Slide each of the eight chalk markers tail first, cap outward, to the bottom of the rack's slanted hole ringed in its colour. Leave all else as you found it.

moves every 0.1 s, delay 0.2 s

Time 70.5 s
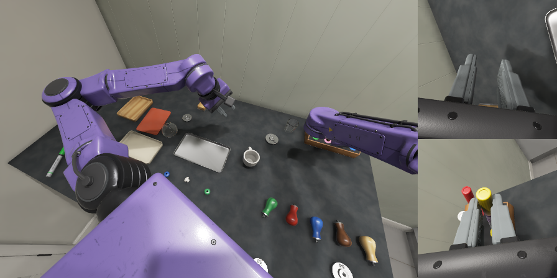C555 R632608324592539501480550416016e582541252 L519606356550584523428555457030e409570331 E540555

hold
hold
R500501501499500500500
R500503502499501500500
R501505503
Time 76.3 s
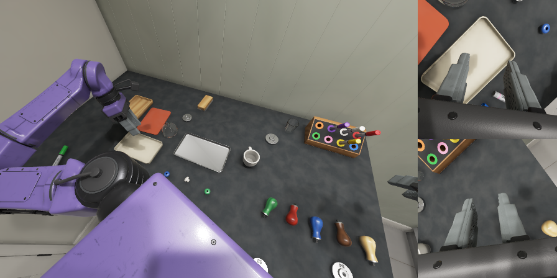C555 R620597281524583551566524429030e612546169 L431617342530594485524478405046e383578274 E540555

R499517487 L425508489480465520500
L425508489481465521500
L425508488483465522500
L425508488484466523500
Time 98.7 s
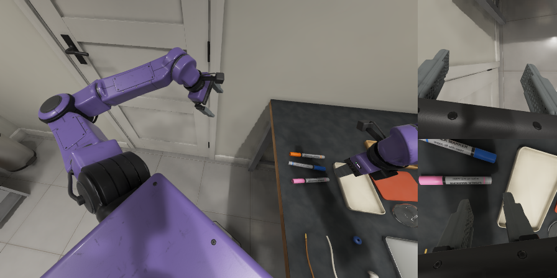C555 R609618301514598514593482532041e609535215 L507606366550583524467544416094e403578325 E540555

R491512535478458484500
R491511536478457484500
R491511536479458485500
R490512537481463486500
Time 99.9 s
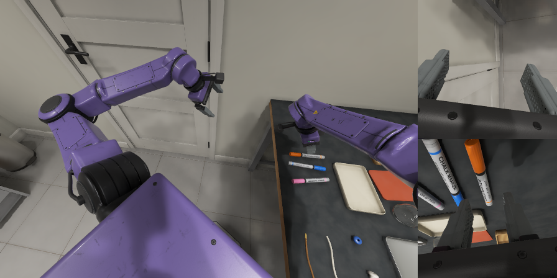C555 R599632331549587494511501599041e580550258 L507606366550583523467544416094e403578325 E540555

hold
R496507498500500500495
R491515497
R486523497500501500500
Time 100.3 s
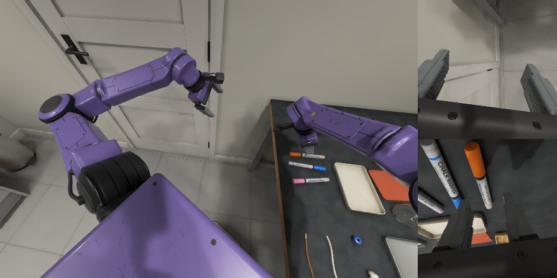C555 R599633331550587495511500599041e580550258 L507606366550583523467544416094e403578325 E540555

R486526498
R488524499
R492520499500500500496
R495513500
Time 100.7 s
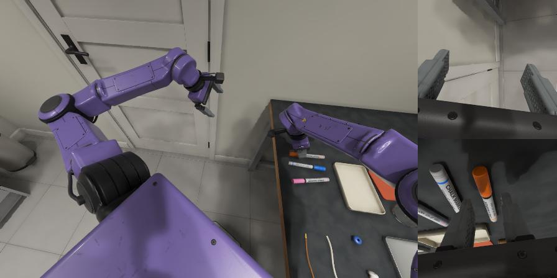C555 R595640330550587494512500599036e579553259 L507606366550583523467544416094e403578325 E540555

R497508500
hold
hold
hold
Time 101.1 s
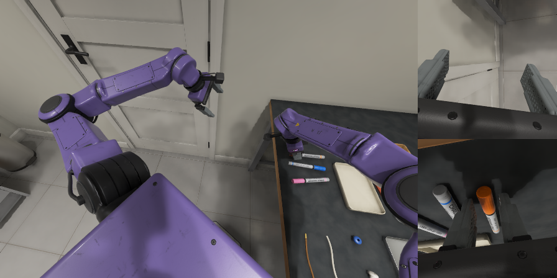C555 R593645330550587494512500599032e578556261 L507606366550583523467544416094e403578325 E540555

R500500499500500500468
hold
R500500500
hold
hold
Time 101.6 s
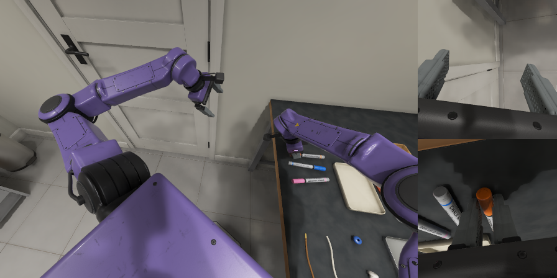C555 R593645330550587494512500599018e578556261 L507606366550583523467544416094e403578325 E540555

hold
E498500
E485499
E461498
E429495
E396493
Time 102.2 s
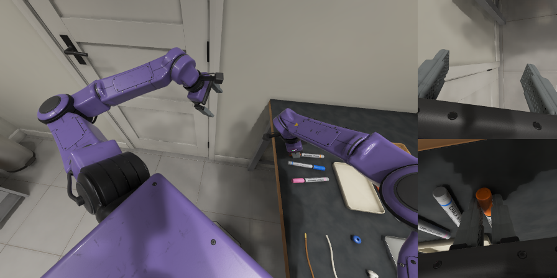C555 R592645331550587495511500599016e577557262 L506606366550583524468544416094e402578323 E539555

E369492
E350491
E340490
E341490
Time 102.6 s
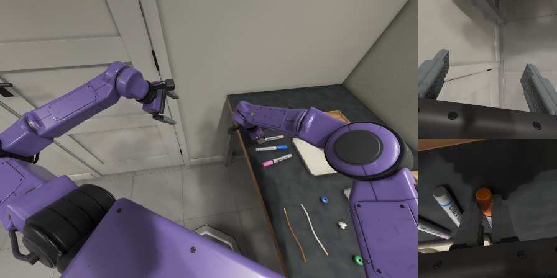C553 R550645357548587513474500597016e562557287 L457606359538583540500544410094e376579282 E518554

E352491
E373492
E401494
E436496
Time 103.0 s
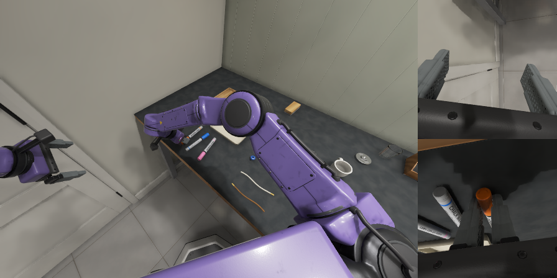C551 R462646361530587540420500561016e514558313 L388607305505583555555544429094e370580195 E481551

hold
hold
hold
hold
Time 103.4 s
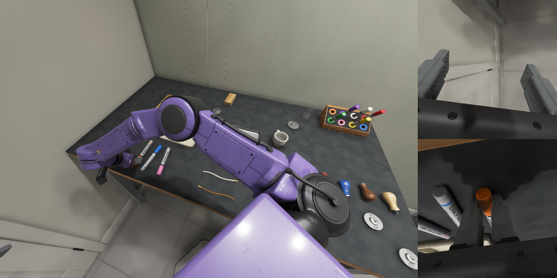C550 R421647341515587548405500530016e486558313 L369608263486583554576544452094e390580153 E461550

hold
hold
R501491500
R501481501
R504466503500501501500
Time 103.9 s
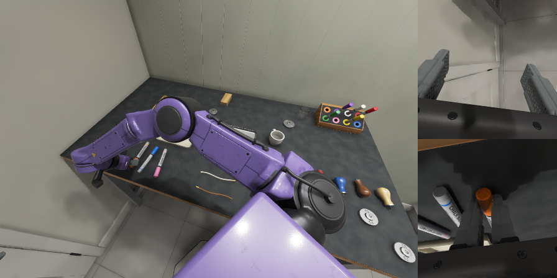C550 R419647339514587548404500529016e484558312 L369608261485583553577544453094e392580151 E460550

R509456508500502501500
R521450518500506502500e524461509
R533449529500511503500e532459513
R544452537501518505500
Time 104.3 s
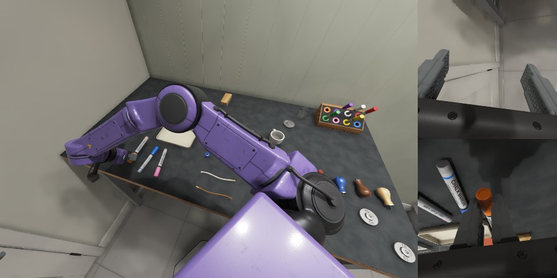C550 R420638340514587548404499529016e487552313 L369608261486583553577544453094e392580151 E460550

R551456541501525507500
R557464539502532509500
R562472536504538511500
R566480532505542511500
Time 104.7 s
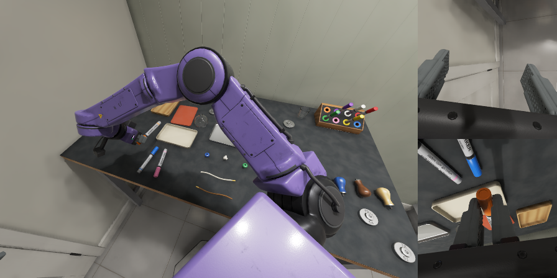C550 R435620353518587545413492549016e499539318 L369608261486583553577544453094e392580151 E460550

R568486528507546512500
R569489525508548511500
R570492523509549511500
R570493522510549510500
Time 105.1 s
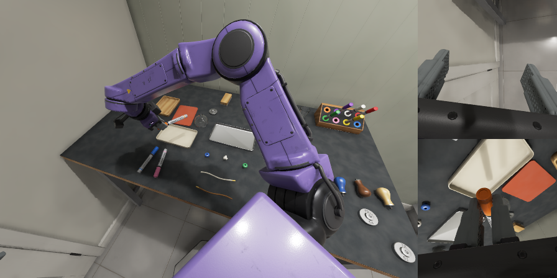C550 R456613363526588540448478582016e515531324 L369608261486583553577544453094e391580151 E460550

R571495521511549509500e541490504
R571495520513549508500
R571496519514549507500
R571496518515548506500
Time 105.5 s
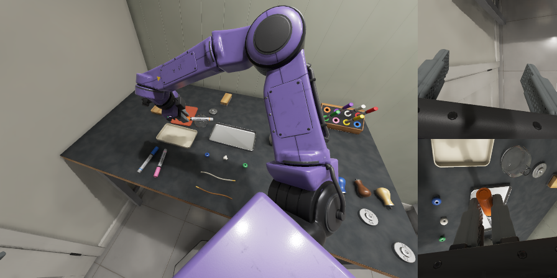C550 R479611370536588532502465593016e530527327 L369608261486583553577544453094e391580151 E460550

R571497518516548505500
R571497517517548504500
R571497517519548503500
R571497516520548502500
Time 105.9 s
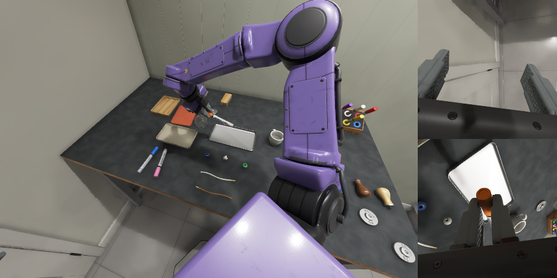C550 R503609376545586525552452571016e544526327 L369608261486583553577544453094e392580151 E460550

R571496516521548501500
R571496516522547500500
R571496515523547499500
R571496515524546498500
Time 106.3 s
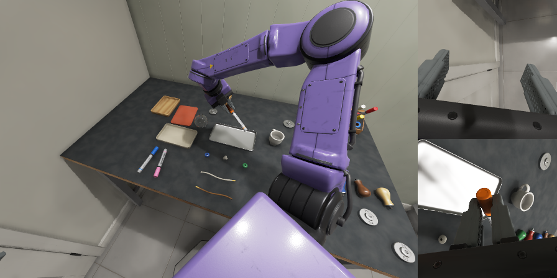C550 R526608382553583517580444521016e555526326 L369608261486583553577544453094e392580151 E460550

R571495514525546497500e519502494
R571495514526545495500
R571494514527545494500
R571494513528544493500
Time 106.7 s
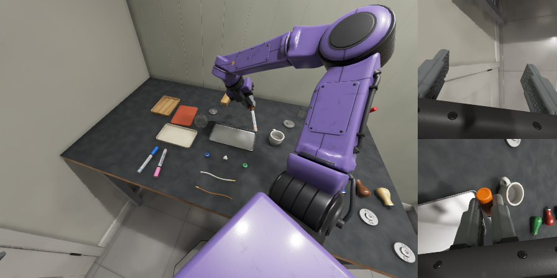C550 R549607386561579508575446463016e564527325 L369608261486583553577544453094e391580151 E460550

R571493513529543492500
R571492512530542491500
R571492512531542490500
R570491511532541489500
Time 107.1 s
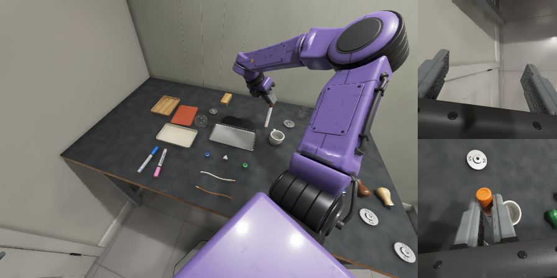C550 R573605391568573499541461417016e569528324 L369607261486583553577544453094e391580151 E460550

R570491510533540488500
R571491508533538487500
R573491507533537486500
R575491504531534486500e503511507
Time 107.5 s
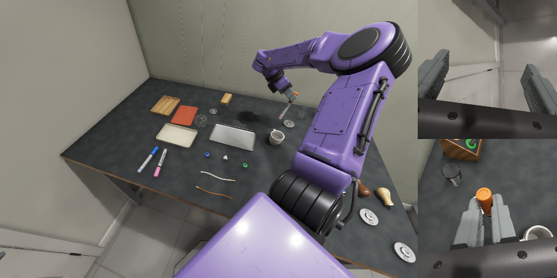C550 R593602394573567492499489401016e574532324 L369607261486583553577544453094e391580151 E460550

R578491501528530486500e498508507
R579492495524524488500e496504506
R578492491520519490500e497504505
R572495489514513493500e500505504
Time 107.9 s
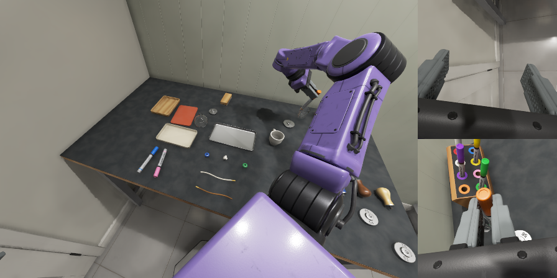C550 R621600395578560483458530414016e576536326 L369607261485583553577544453094e391580151 E460550

R563499490509508495500e502509505
R548507495505504496500e505514507
R533514501e506519508
R519515505
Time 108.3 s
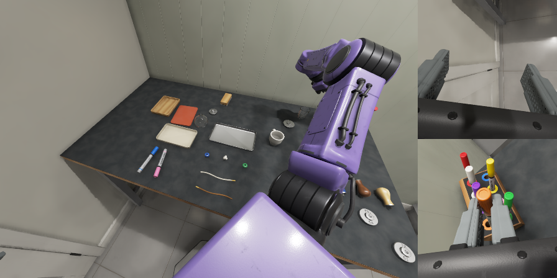C550 R644600392580557480449546427016e576539328 L369607261485583553577544453094e391580151 E460550

R510513506501500499500
R505507504
R502503501
hold
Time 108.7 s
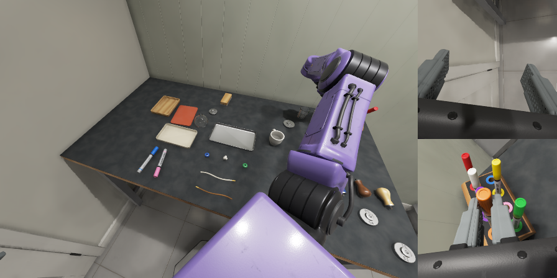C550 R650605393580556480449548428016e578545330 L369608261485583553577544453094e391580151 E460550

hold
hold
R500500501
R500500502
R500501503
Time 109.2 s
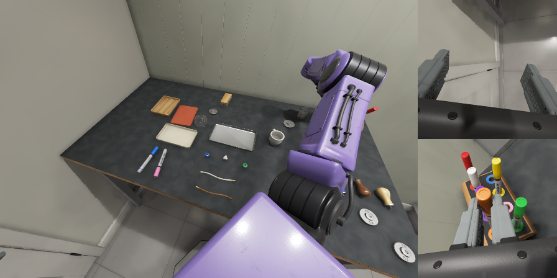C550 R651605393581556480449548429016e578546331 L369608261485583553577544453094e391580151 E460550

R500502504
R500503504
R500504504
R500504504
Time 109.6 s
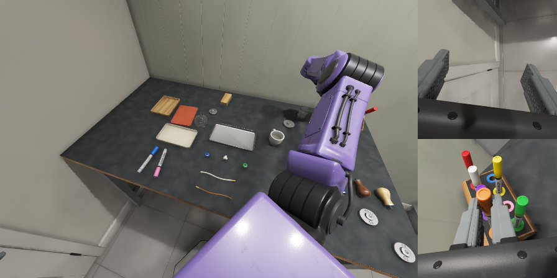C550 R651605394581556480449548428016e578547331 L369608261485583553577544453094e391580151 E460550

R500505503
R501505503
R501506503
R501506503
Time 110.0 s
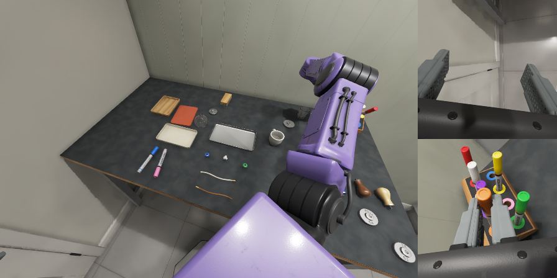C550 R651606396581556480449548429016e578549333 L369608261485583553577544453094e391580151 E460550

R501506503
R501506503
R501506503
R501506503
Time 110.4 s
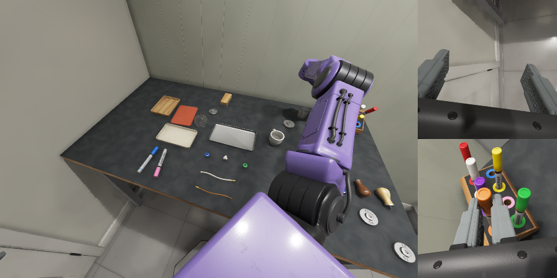C550 R651609397581555480449548429016e578551333 L369608261485583553577544453094e391580151 E460550

R501506504
R501506503
R501506503
R501505503
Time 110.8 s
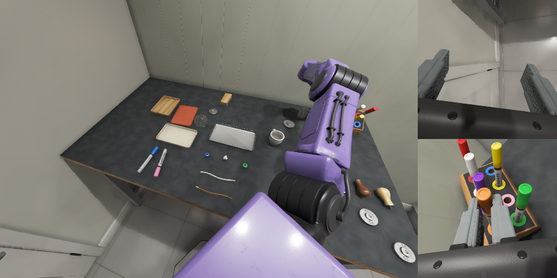C550 R652611398581555480449548429016e578554335 L369608261485583553577544453094e391580151 E460550

R501506503
R501506503
R501506503
R501505503
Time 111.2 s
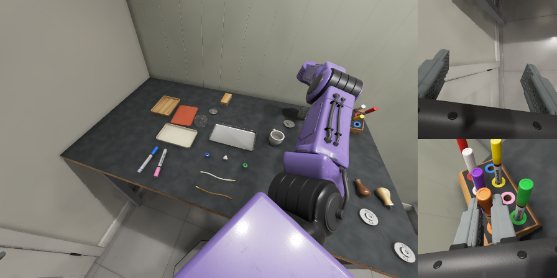C550 R652612399581555480449548429016e578557336 L369608261485583553577544453094e391580151 E460550

R501506503
R501505503
R501504502
hold
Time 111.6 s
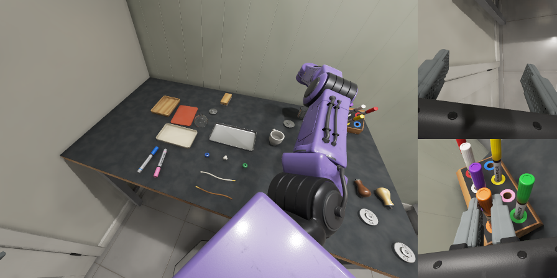C550 R652615400581555480449548429016e578560336 L369608261485583553577544453094e391580151 E460550

hold
hold
R500500500500500500514
R500499500
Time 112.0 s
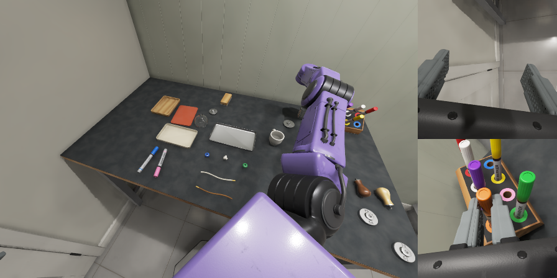C550 R653615401581555480449548429016e578562337 L369608261486583553577544453094e392580151 E460550

hold
hold
hold
hold
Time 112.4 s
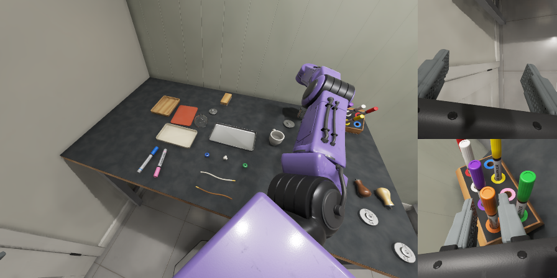C550 R652615400581555480449548429030e577561337 L369608261485583553577544453094e391580151 E460550

hold
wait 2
R493495501
R484490503
R470487503
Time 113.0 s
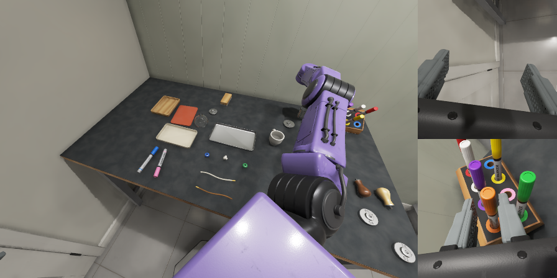C550 R652615400581555480449548429030e577561337 L369608261485583553577544453094e391580151 E460550

R458488499499499501500
R444493492496499503500
R435499486493498505516
R429505480489496508500e479464493
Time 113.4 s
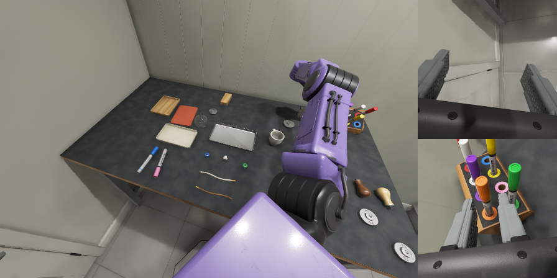C550 R642612401581556480450548428030e575555336 L369608261485583553577544453094e391580151 E460550

R426510478486494511500e480469492
R425513476482492515500e482474493
R425514476480490518500
R425514476478488520500
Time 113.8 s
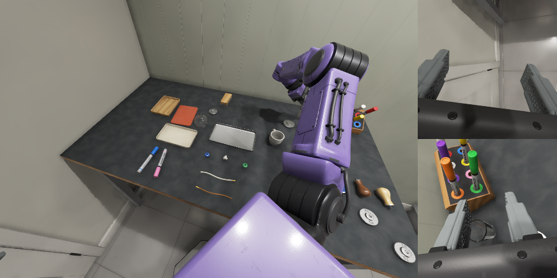C550 R619613395577560478450534420046e569542334 L369608261485583553577544453094e391580151 E460550

R425515476478487521500
R425514476478486522500
R424514476479486523500
R424513477480485524500
